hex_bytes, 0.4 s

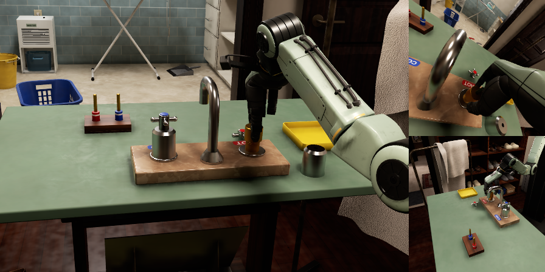R 130 385 982, 0 100 0, 3 0 100, 30, tips 20 21 149, 20 87 150, 8 53 89, -13 48 79. Base. Camera 1278, 2 39 92, 100 -4 0

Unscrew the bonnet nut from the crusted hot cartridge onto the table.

7FF8058027F87FF69ACA98018327FA80E7A47FC800800800800800800800800800
